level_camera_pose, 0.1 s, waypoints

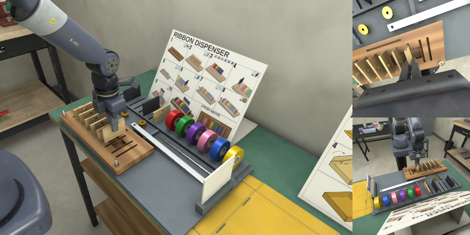R -190 541 645, 0 100 0, 69 0 -72, 6. Base. Camera 637, 1 61 79, 100 -1 0
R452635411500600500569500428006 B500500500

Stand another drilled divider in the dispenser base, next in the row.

R452637411500600500570500428000
